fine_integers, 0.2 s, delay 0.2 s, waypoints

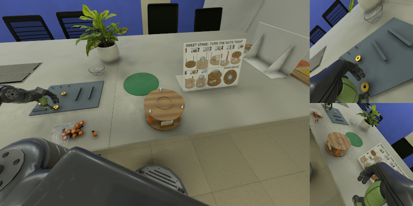R 421 -318 346, -2 -2 -100, 51 86 -3, 36, tips 15 21 125, 23 72 125, 6 73 125, -10 40 66, -22 39 60. L 240 700 44, -1 1 -100, -81 -59 0, 36, tips 15 -21 124, 23 -73 125, 6 -73 125, -10 -40 66, -21 -39 59. Base. Head 20 50. Camera 91 27 510, 60 22 -77, 34 -94 0
42122,-31755,34592,-8235,-30150,347,3605,1511,2124,12458,2314,7202,12519,581,7256,12515,-975,3998,6589,-2153,3871,5968,24038,70022,4399,-27955,14291,165,3649,1507,-2139,12438,2346,-7253,12522,601,-7324,12523,-951,-4028,6579,-2131,-3873,5913,0,0,0,3507,8791

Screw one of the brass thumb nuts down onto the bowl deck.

42140,-31773,34580,-8208,-30198,359,3623,1531,2135,12479,2315,7277,12565,579,7272,12521,-969,3999,6502,-2133,3864,5969,23896,70040,2954,-27950,14273,165,3828,1520,-2021,12415,2349,-7402,12541,604,-7267,12464,-1015,-4039,6608,-2132,-3873,6009,-38,-29,2,3513,8728
